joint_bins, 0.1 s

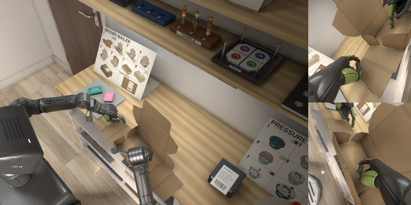R joints 33 21 -43 117 32 -98 26, 408 -59 824, -17 -8 -98, 86 48 -19, 0, tips 33 78 95, 29 109 122, 5 41 64, -10 38 59, -22 37 54. L joints 34 57 -45 109 59 -53 6, 480 231 815, 5 -4 -100, -83 56 -6, 0, tips 33 -78 94, 30 -110 120, 5 -40 64, -10 -37 59, -22 -37 54. Torso joints 378. Base. Camera 73 -474 1876, 47 46 -75, 70 -72 0

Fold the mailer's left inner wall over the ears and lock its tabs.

128 128 128 128 128 128 128 0 128 128 128 128 128 128 128 128 128 128 128 128 128 128 128 130 128 128 124 138 130 114 0 128 128 128 127 129 128 128 128 128 128 128 128 128 128 128 128 128 128 128
